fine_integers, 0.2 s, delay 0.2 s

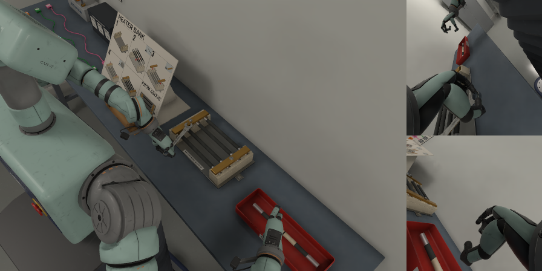R 319 -395 144, 62 25 -74, 69 27 67, 28, tips 13 11 90, 13 67 92, 5 36 63. L 320 41 58, 11 -2 -99, -17 98 -4, 7, tips 16 -25 91, 15 -51 93, 6 -38 53. Base. Camera -108 -540 1011, 46 44 -77, 68 -74 -1
31889,-39492,14363,14702,21517,8307,2815,1288,1105,9044,1295,6726,9157,539,3632,6259,32027,4146,5792,-2691,30218,-459,698,1571,-2511,9092,1538,-5133,9273,562,-3807,5309,0,0,0

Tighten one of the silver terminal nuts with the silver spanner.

31871,-39489,14371,14701,21515,8311,2791,1297,1060,9111,1281,6735,9159,540,3633,6269,32296,4284,5814,-2685,30215,-459,0,1575,-4312,8086,1880,-3222,7987,565,-3805,5318,4,12,2
